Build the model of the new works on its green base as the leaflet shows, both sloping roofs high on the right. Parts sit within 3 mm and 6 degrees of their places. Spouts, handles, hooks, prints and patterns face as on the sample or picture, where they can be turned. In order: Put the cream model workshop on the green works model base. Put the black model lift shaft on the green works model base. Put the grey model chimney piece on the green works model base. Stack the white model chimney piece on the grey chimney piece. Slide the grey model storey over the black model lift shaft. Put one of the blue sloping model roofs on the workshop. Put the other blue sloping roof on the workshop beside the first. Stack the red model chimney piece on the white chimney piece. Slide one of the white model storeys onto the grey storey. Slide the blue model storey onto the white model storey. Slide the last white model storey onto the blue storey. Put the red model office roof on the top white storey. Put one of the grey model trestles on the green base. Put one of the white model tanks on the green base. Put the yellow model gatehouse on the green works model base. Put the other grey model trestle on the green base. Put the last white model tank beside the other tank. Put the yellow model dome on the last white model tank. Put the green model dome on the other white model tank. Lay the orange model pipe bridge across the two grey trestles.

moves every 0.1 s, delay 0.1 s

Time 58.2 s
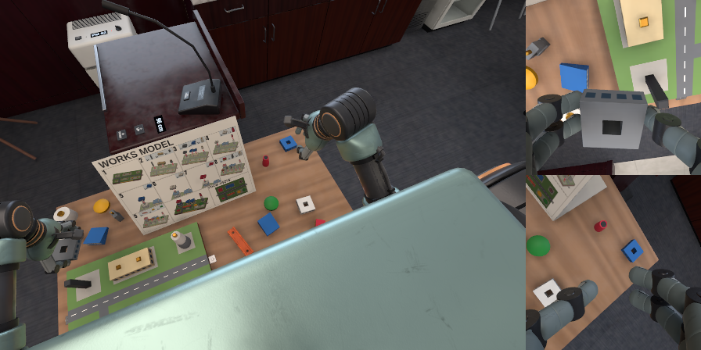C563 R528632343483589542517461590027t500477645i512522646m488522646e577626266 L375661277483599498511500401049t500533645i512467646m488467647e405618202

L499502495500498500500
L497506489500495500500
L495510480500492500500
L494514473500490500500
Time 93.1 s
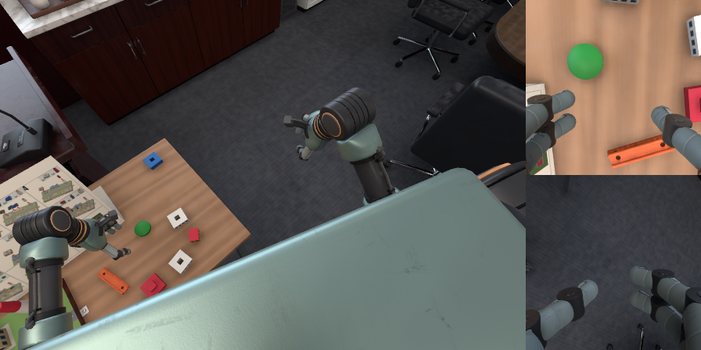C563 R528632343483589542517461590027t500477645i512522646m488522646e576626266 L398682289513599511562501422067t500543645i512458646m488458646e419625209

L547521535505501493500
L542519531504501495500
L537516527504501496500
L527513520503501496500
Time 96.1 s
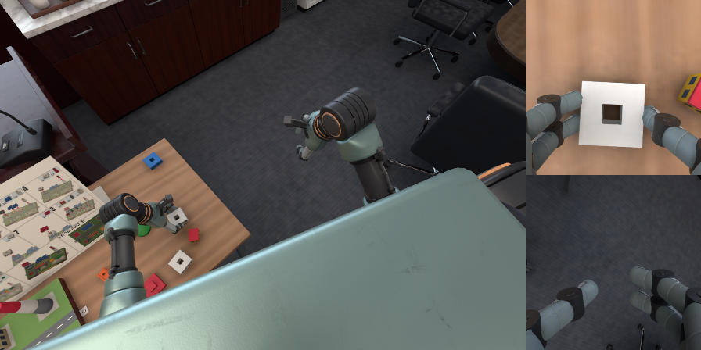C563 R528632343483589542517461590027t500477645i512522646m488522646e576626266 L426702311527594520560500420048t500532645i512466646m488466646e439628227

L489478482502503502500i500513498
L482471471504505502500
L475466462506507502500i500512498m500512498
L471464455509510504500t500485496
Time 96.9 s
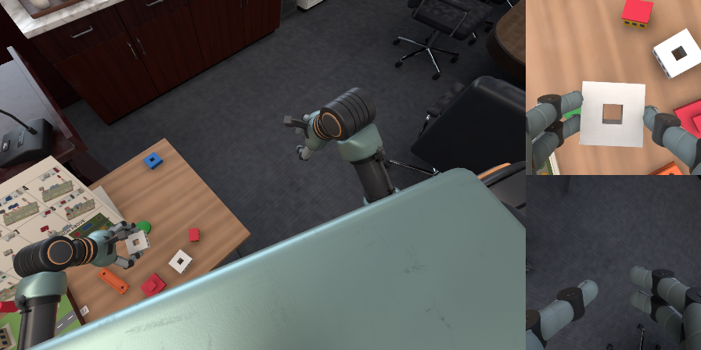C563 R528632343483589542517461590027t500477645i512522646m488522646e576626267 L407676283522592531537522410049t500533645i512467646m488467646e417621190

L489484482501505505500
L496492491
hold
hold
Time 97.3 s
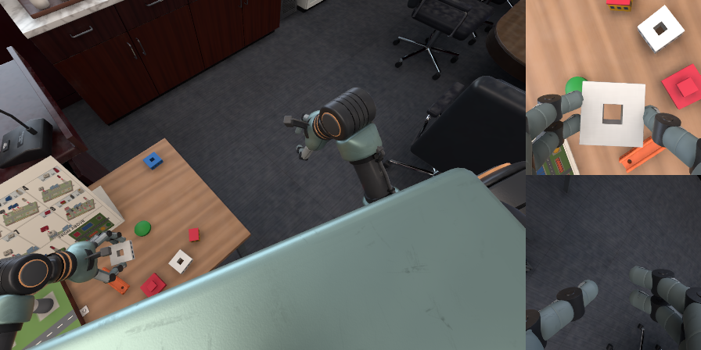C563 R528632343483589542517461590027t500477645i512522646m488522646e576626267 L403671276519593531529525408049t500533645i512467646m488467646e404609179

hold
hold
hold
B500504504
B498515515
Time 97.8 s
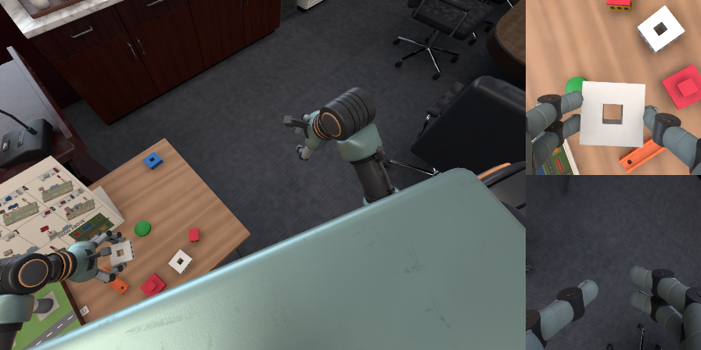C563 R528632343483589542517461590027t500477645i512522646m488522646e576626267 L403670276519593531529525408049t500533645i512467646m488467646e404610179

B495530530
B493543542
B492552551
B491555554
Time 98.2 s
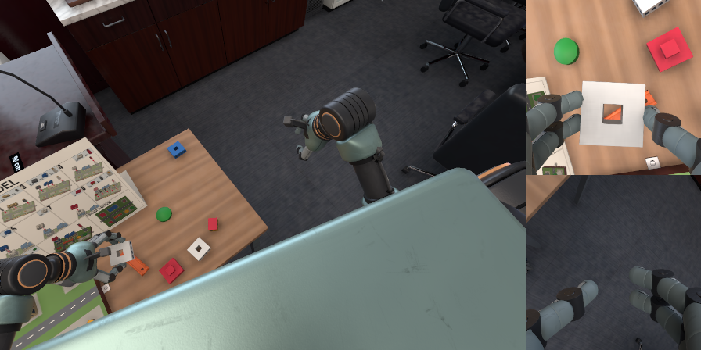C563 R526633342482589542517461590027t500477645i512522646m488522646e577626265 L402670275518593531529525408049t500533645i512467646m488467646e403609181

B492551550
B493543543
B495530530
B498514515
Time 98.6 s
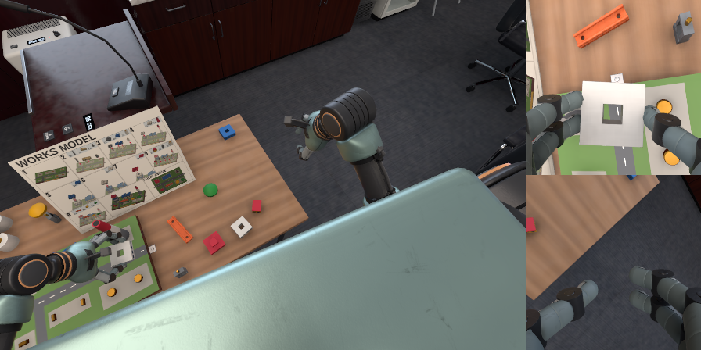C563 R529632344484589542517460590027t500477645i512522646m488522646e581626268 L404671276520593532530525408049t500533645i512467646m488467646e407609182

B503506508
B511509512
B521521522
B530532531
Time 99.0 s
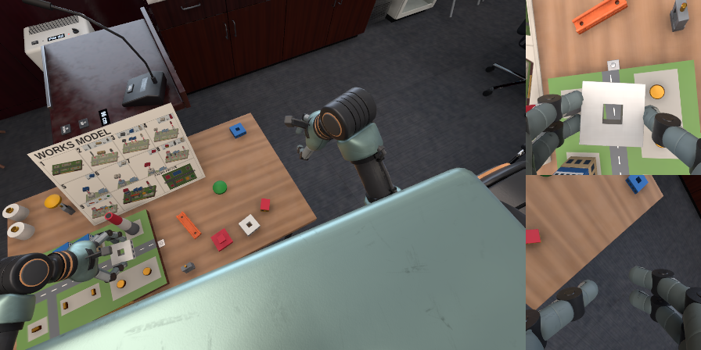C563 R527633344482589542518461590027t500477645i512522646m488522646e575626266 L402669276518593532529526408049t500533645i512467646m488467646e402610180

B536540538
B539544542
B540546544
B537542542
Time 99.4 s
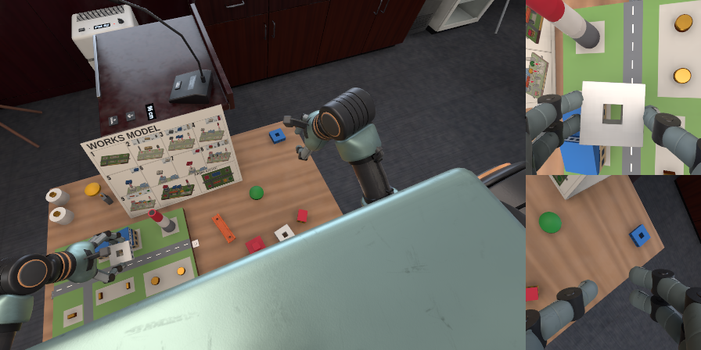C563 R528632343483589542517461590027t500477645i512522646m488522646e580626263 L403671276519593531530525408049t500533645i512467646m488467646e407609179

B532535536
B526528529
B518520521
B509509510
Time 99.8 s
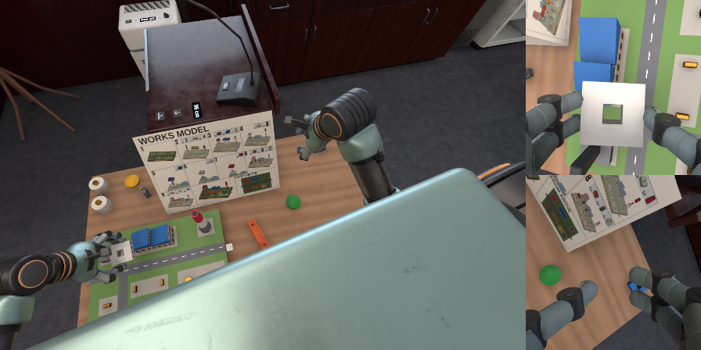C563 R528632343483589542517461590027t500477645i512522646m488522646e580626265 L404671275519593531529525408049t500533645i512467646m488467646e406609178

hold
hold
hold
hold
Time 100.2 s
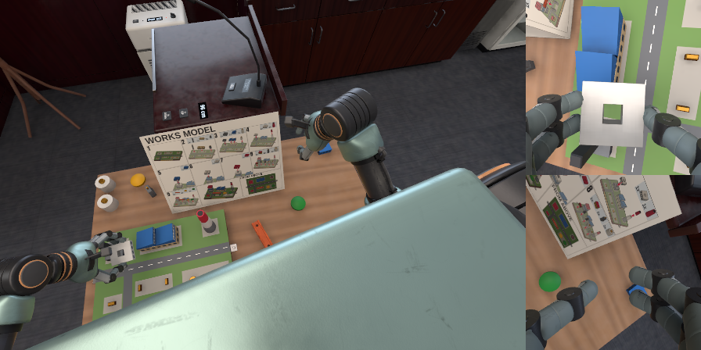C563 R528632343483589542517461590027t500477645i512522646m488522646e578626266 L404670276519593531529525408049t500533645i512467646m488467646e404609179

hold
hold
hold
hold
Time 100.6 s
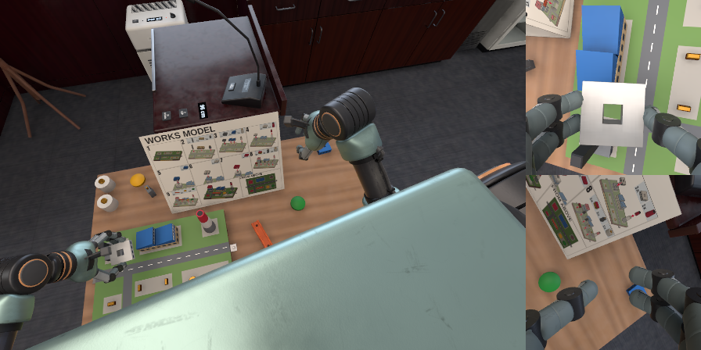C563 R528632343483589542517461590027t500477645i512522646m488522646e577626266 L403671276519593531530525408049t500533645i512467646m488467646e405610179

hold
L496499502499501499500
L487500505497502498500
L475501508495502497500
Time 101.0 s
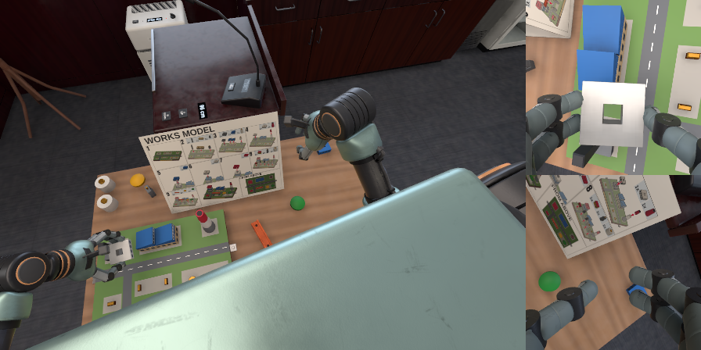C563 R527632343483589542517461590027t500477645i512522646m488522646e576626267 L401671277520593530529524407049t500533645i512467646m488467646e403610181

L467500511492502496500
L465499512489503495500
L466499511488504494500
L477502507490504495500
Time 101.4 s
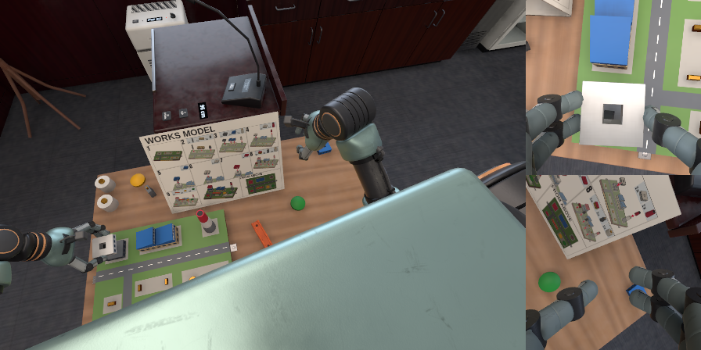C563 R528632343483589542517461590027t500477645i512522646m488522646e576626267 L387671281528595516526509404049t500533645i512467646m488467646e399612195

L489504504493504496500
L497502500
L500499499
L501499498
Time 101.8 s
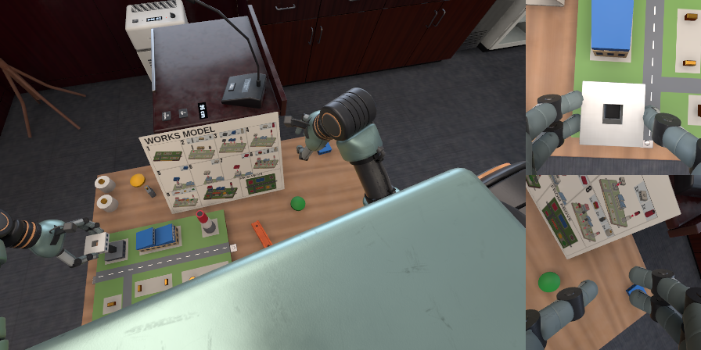C563 R528632343483589542517461590027t500477645i512522646m488522646e576626266 L382672283534594507522499402049t500533645i512467646m488467646e398614207

hold
L500500500
L499504500
L499507500
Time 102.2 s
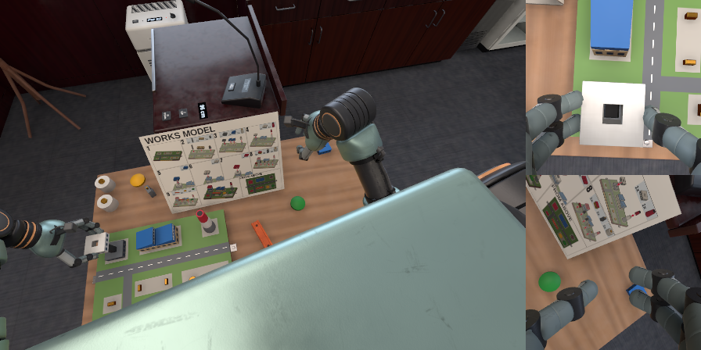C563 R528632343483589542517461590027t500477645i512522646m488522646e576626266 L382673283533594507522499402049t500533645i512467646m488467646e398614208

L500510499
L501513499501500501500
L501518499
L501522499
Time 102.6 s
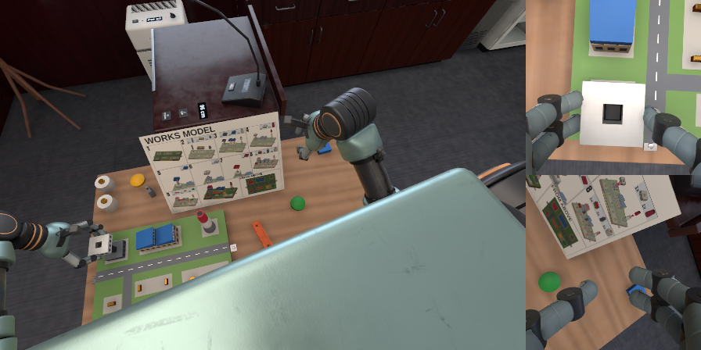C563 R528632343483589542517461590027t500477645i512522646m488522646e576626266 L382678283533594507522500402049t500533645i512467646m488467646e400616208

L500525499
L500524499
L501520500
L501515500
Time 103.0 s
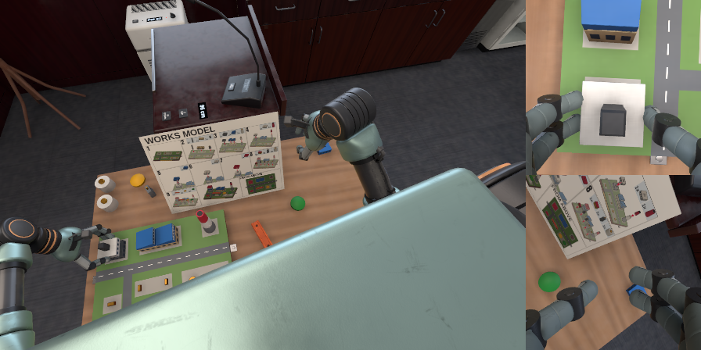C563 R528632343483589542517461590027t500477645i512522646m488522646e576626266 L382689283533594507522500402049t500533645i512467646m488467646e403618211

L501507499
L500501499
hold
hold
Lt500489497i500508499m500508499
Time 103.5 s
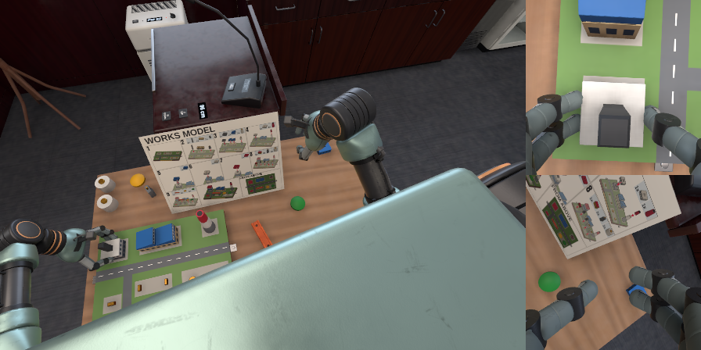C563 R528632343483589542517461590027t500477645i512522646m488522646e576626266 L382692283533594508522500402049t500533645i512467646m488467646e404619213

L501499499t500496499i500503500m500503500
Lt500501500i500499500m500499500
Lt500502500i500498500m500498500
L500499499t500503500i500497500m500497500
Lt500504500i500496500m500496500
Lt500508500i500494500m500494500
Lt500506500m500496500
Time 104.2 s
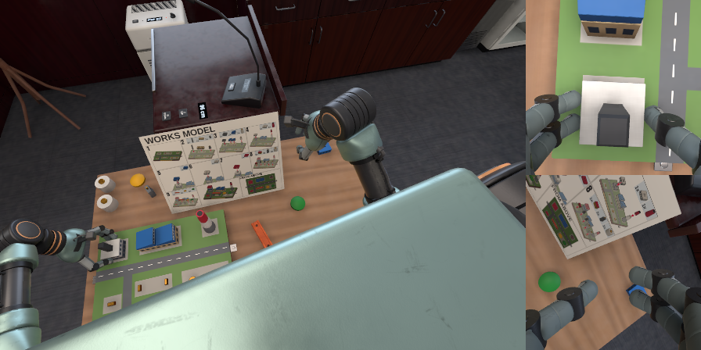C563 R528632343483589542517461590027t500477645i512522646m488522646e576626266 L382692283533594507522500402055t500536645i512464647m488463647e404619213

Li500497500m500497500
R501501500t500495500i500505500m500505500 L501497499
R504506505499503500500t500486500i500513500m500513500 L501490499
R509513511497506500500t500480500i500520500m500520500 L502482500
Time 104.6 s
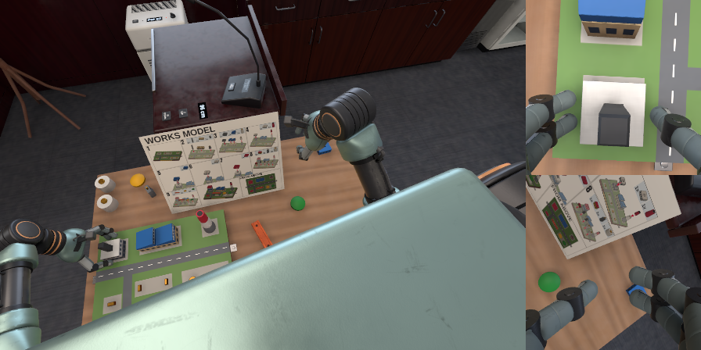C563 R528633343483589542517461590029t500477645i512522646m488522646e576626266 L382692283533594508522500402065t500542645i512459647m488459647e404619213

R513523521495512500500i500516500m500516500 L504470502501500502500
R516531532492518500500t500491500 L508459504501499505500
R518535539490524501500 L514452508502499508500
R520535543490527502500 L521450512504499510500
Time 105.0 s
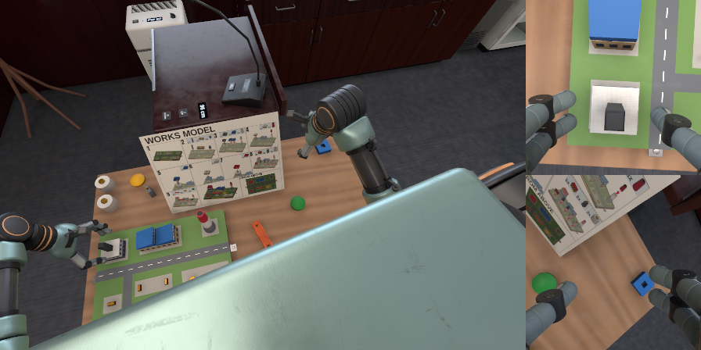C563 R533643353490592537534468589065t500458645i512540646m488540647e578625273 L383679284529595509523502403065t500542645i512459647m488459647e402617208

R523537542490527503500 L525450513507498512500
R525539539491526505500 L527450513509498514500
R527542535492525506500 L528449511512498516500
R529545530494524506500 L528449508514498517500
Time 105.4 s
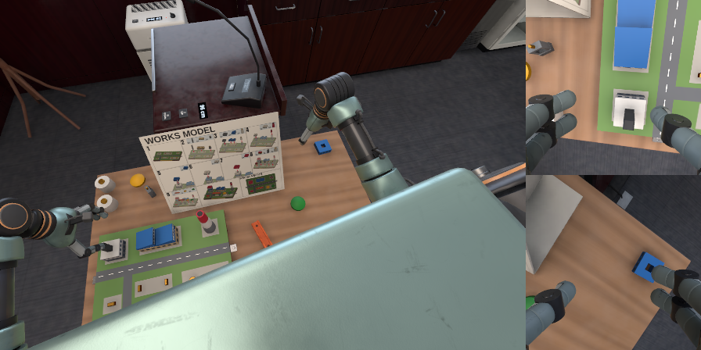C563 R542660371498597524568484572067t500458645i512541646m488541647e576621286 L393658290510598519523516404065t500542645i512459647m488459647e405618203

R530546525496522505500 L524453504514498516500
R531547521497520505500 L519459501512499513500
R529546516499517505500 L513470500509500508500
R524542511500514504500 L508481501505500504500
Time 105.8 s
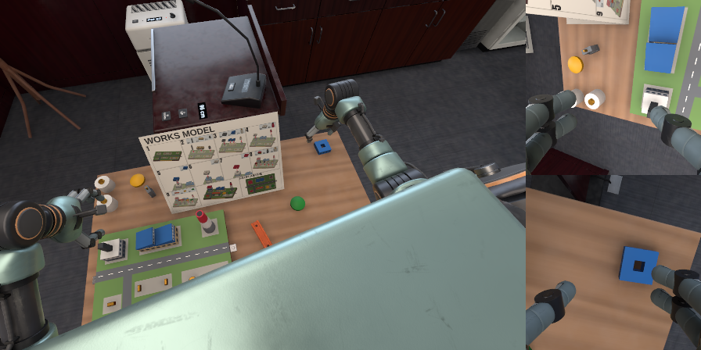C563 R555681383497599516589496546067t500458645i512541646m488541647e575617296 L402637293487592538519540410066t500542645i512459647m488459647e418625203

R516530506500510502500 L503491500502499502500
R509519502500507501500
R504509500501504500500
hold
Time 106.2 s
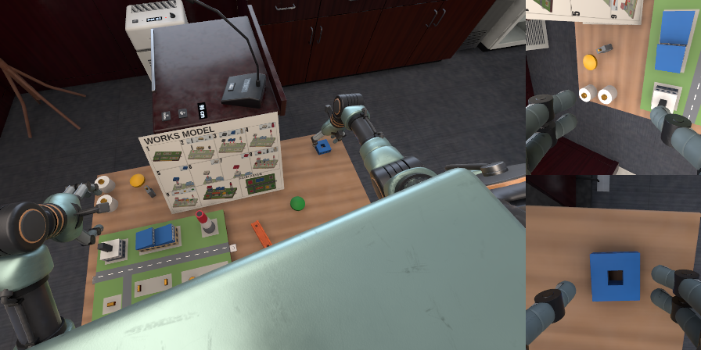C563 R563695386495599515595500530067t500458645i512541646m488542647e573614301 L404632293483589542518545413066t500542645i512459647m488459647e424627204

hold
hold
R500507499t500505500i500496500m500496500
R499515500500500501500t500511500i500489500m500489500
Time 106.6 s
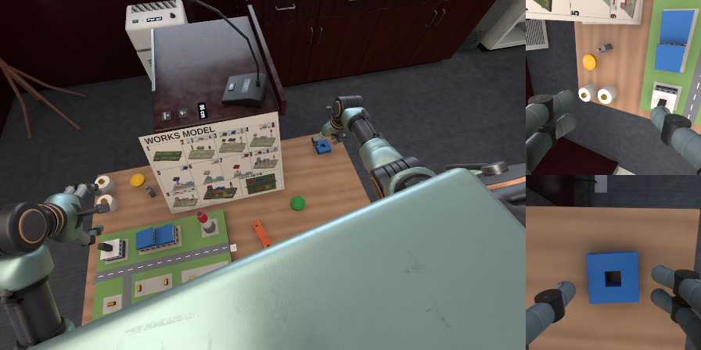C563 R564696387495599516596500529067t500458645i512541646m488542647e573614301 L404632293483589542518545413066t500542645i512459647m488459647e424627205

R499517501t500507500i500495500m500495500
R500515500501500500500t500502500
R500508499t500501500i500499500m500499500
Rt500511498i500491499m500491499
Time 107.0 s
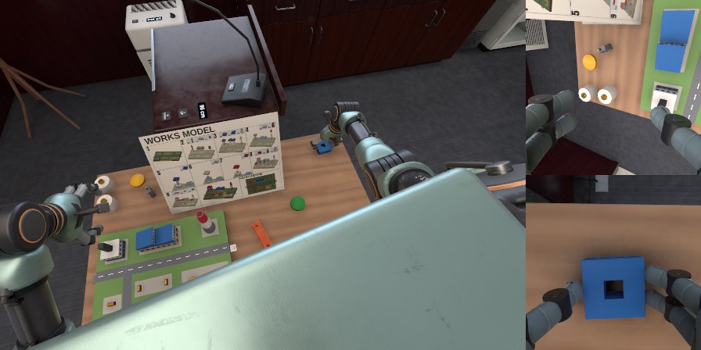C563 R563703387495598517596500529053t500465645i512535646m488535647e570613304 L404632293483589542518545413066t500542645i512459647m488459647e424627205

Rt500521495i500484497m500484497
Rt500526492i500480495m500479495
Rt500522494i500482496m500482496
Rt500520494
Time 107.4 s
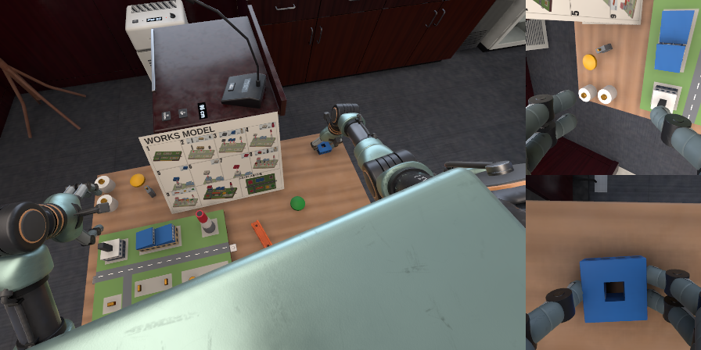C563 R564704387495598517596500529048t500468645i512533646m488533646e569613305 L404632293483589542518545413066t500542645i512459647m488459647e424627205

R499498498t500518496i500484497m500484497
R500493499t500516496i500485497m500485497
R500486499501501500500i500486498m500486498
R497477496503501501500t500515497i500487498m500487498
R493469492505501501500
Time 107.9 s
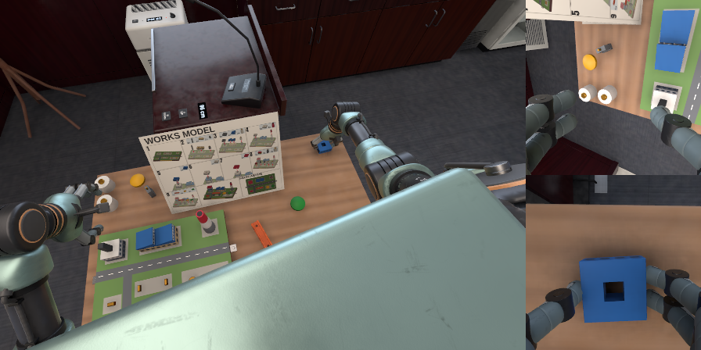C563 R563701387495598517596500528049t500467645i512533646m488533646e571614302 L404632293483589542518545413066t500542645i512459647m488459647e424627204

R490461489507501501500t500514497i500488498m500488498
R488456487508501501500i500489498m500489498
R486451485509501501500t500514497
R484446483511502501500
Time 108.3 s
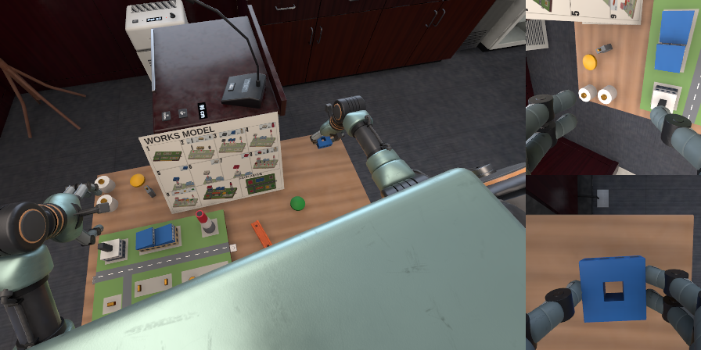C563 R559685383494596527596498527049t500467645i512533647m488533646e580618290 L404632293483589542518545413066t500542645i512459647m488459647e424627205

R485446482513502502500t500513497
R485446480514502502500i500490498m500490498
R486450479516503502500
R487456479518504503500
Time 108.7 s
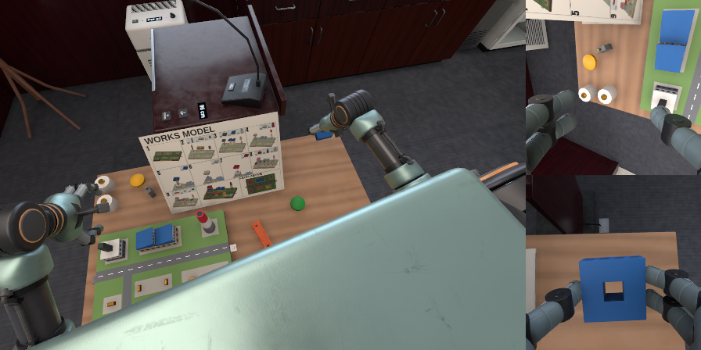C563 R553662376494589545597495523049t500467645i512533647m488533646e592617279 L404632293483589542518545413066t500542645i512459647m488459647e424627205

R490467484515503503500
R493477489509502502500
R497487495505501501500
hold
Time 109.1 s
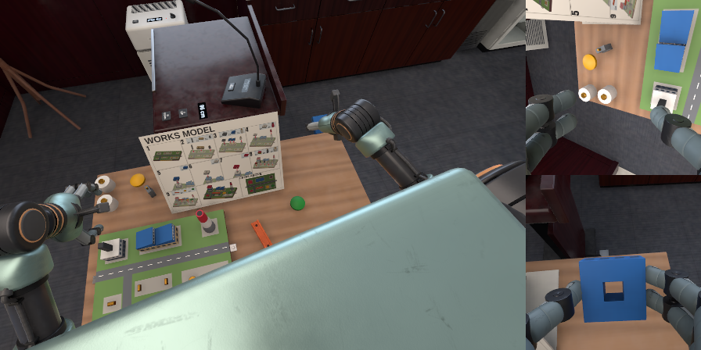C563 R548647369493578563598495517049t500467645i512533647m488533646e599615270 L404632293483589542518545413066t500542645i512459647m488459647e424627205

hold
hold
L500499498
B499503502
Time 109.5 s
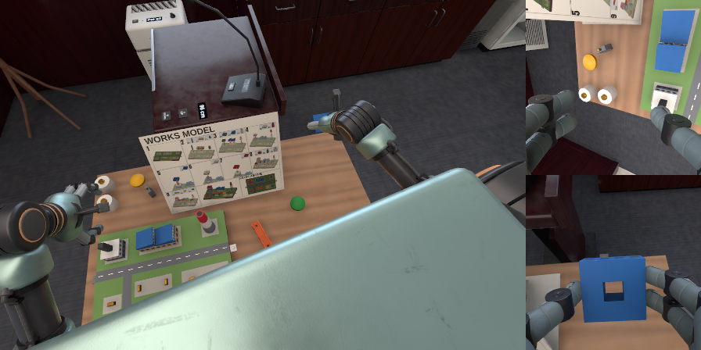C563 R548646369493576564598495517049t500467645i512533647m488533646e600614269 L404632293483589542518545413066t500542645i512459647m488459647e424627205

B496509505
B491518509
B486527514
B483535519
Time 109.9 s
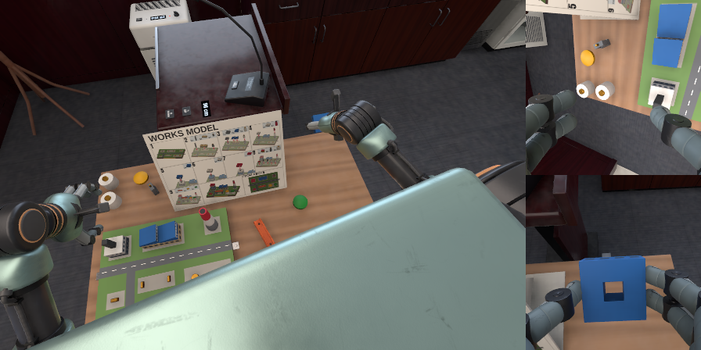C563 R547647368493577564598495517049t500467645i512533647m488533646e598614268 L404632293482589542518545412066t500542645i512459647m488459647e422626203

B480541522
B477547525
B473552528
B472555530
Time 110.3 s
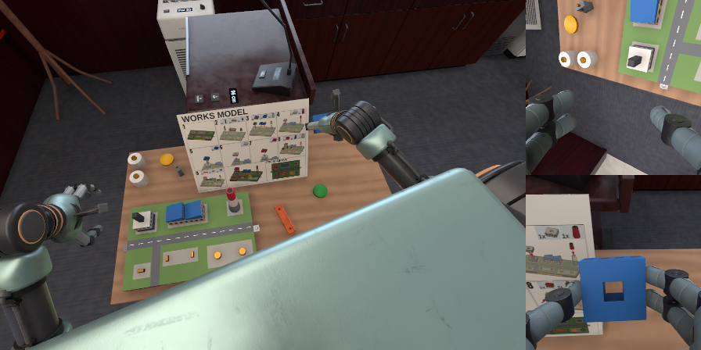C563 R548646369493577564598495517049t500467645i512533647m488533646e600614269 L404632293483589542518545412066t500542645i512459647m488459647e423626204

B470558532
R499498497 B470560533
B469560533
B469560533
